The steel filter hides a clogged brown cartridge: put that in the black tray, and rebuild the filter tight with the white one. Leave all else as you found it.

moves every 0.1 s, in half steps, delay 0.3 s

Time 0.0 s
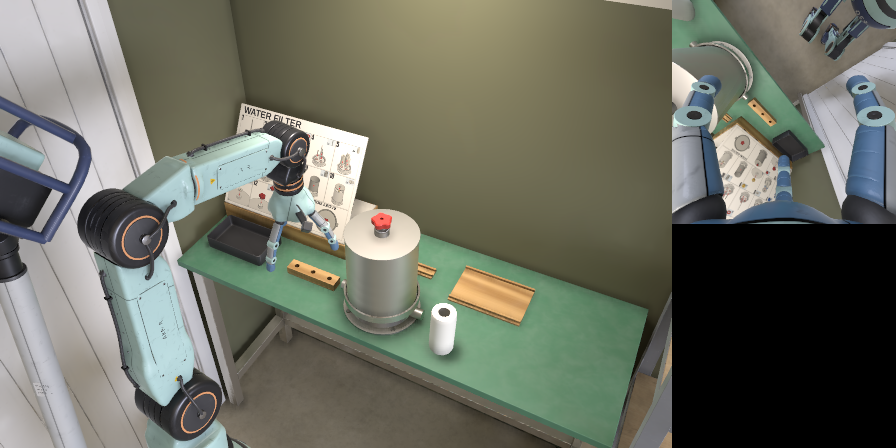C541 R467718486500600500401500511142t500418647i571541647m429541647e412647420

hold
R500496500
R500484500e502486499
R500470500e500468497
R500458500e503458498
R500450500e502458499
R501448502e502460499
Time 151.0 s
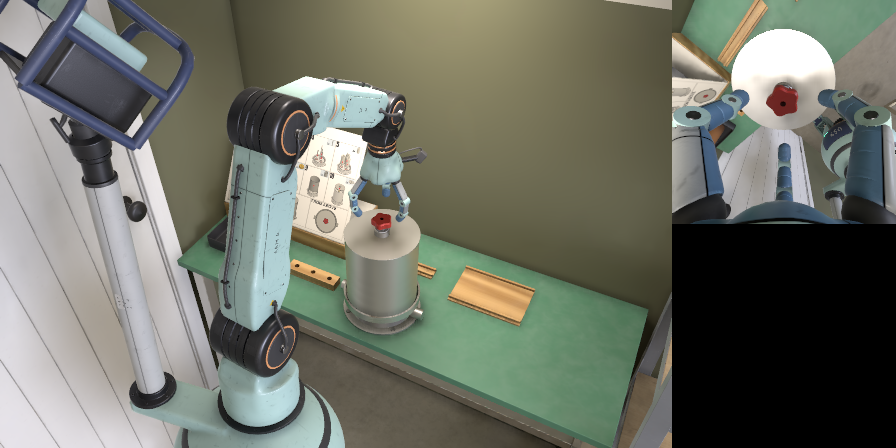C541 R514716513500600500475500403088t500448647i545525647m454527646e467621446

R448486418
R452490426
R462492442
R475494461
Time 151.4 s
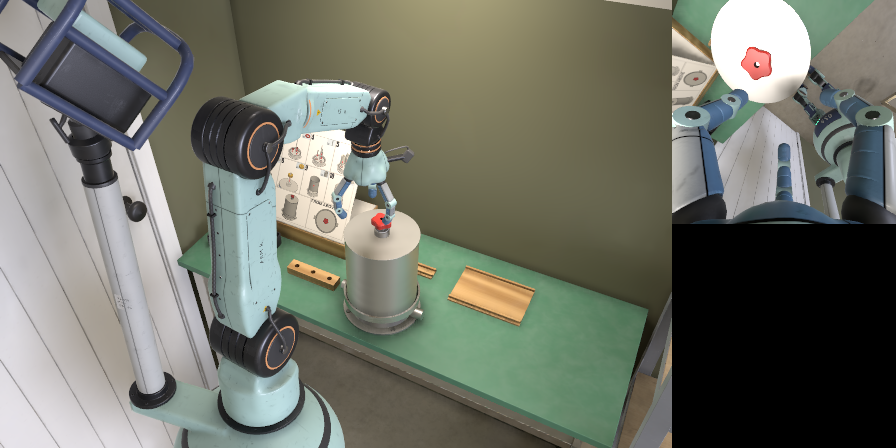C541 R504706498500600501475501403090t500447647i546526647m454527646e456617430

R488498480
hold
hold
hold
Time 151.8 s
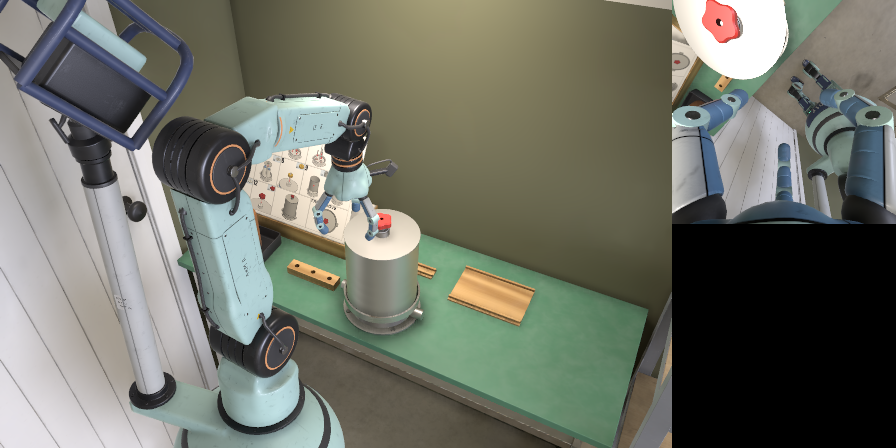C541 R495704485500600501475501403090t500447647i546526647m454527646e447616418

hold
hold
hold
hold
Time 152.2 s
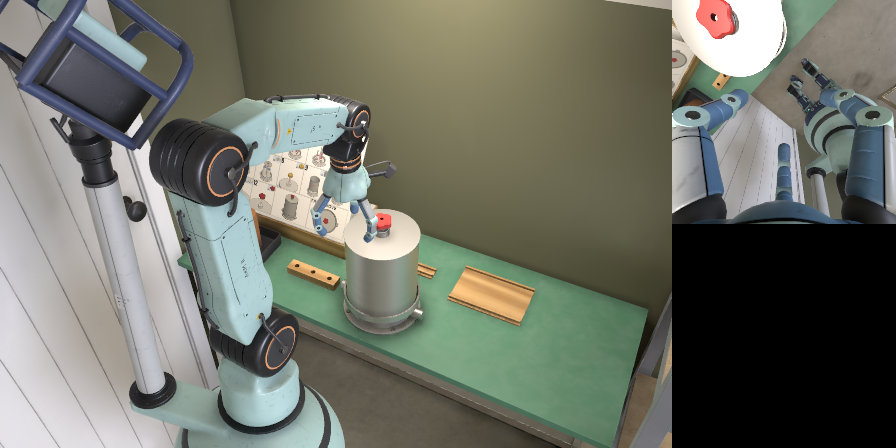C541 R495704484500600500475500403090t500447647i546526647m454527646e447616417

hold
hold
hold
hold
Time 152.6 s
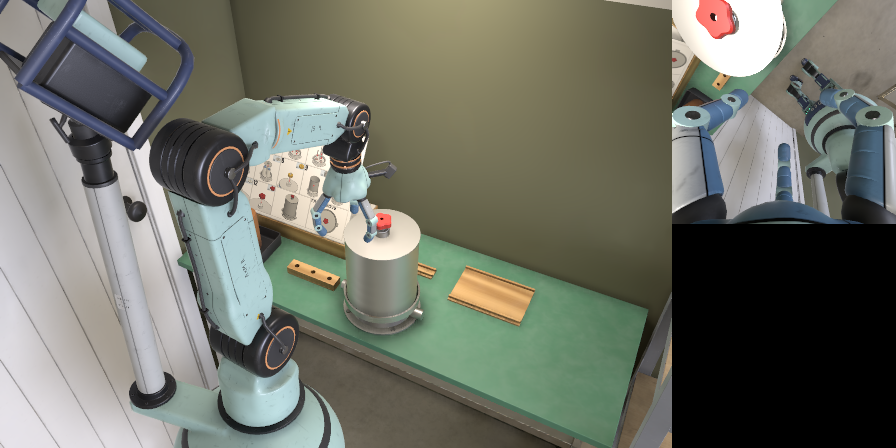C541 R495704484500600500475500403090t500447647i546526647m454527646e447616417

hold
hold
hold
hold
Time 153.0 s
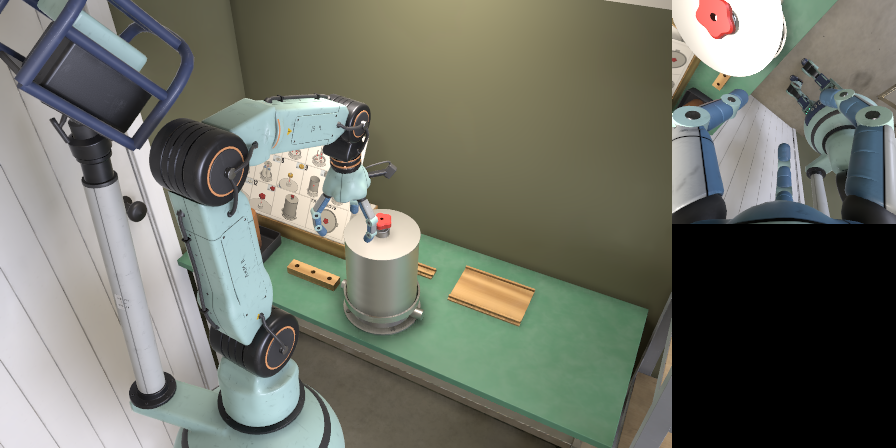C541 R495704484500600500475500403090t500447647i546526647m454527646e447616417

done
